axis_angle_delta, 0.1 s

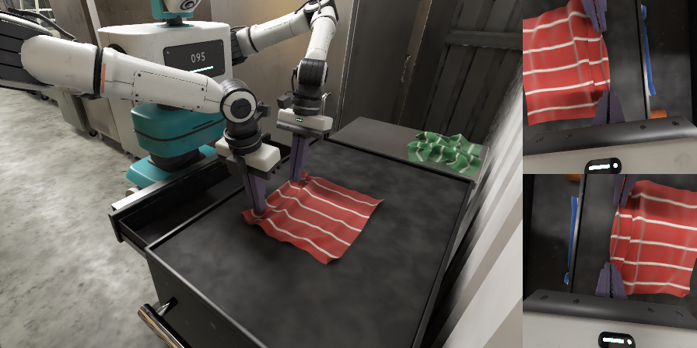R 455 -130 977, 2 21 -98, 100 0 2, 2. L 456 24 976, 3 -21 -98, -100 0 -3, 3. Base. Camera 780 -538 1382, -52 67 -53, 79 61 0

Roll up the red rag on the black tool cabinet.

right position: 0.5 0.0 -0.1; rotation: -0.01 0.95 0.30 0.1; gripper: 0.5
left position: 0.4 0.0 -0.3; rotation: 0.98 0.08 -0.18 0.2; gripper: 0.5
base: 0.0 0.0 0.0
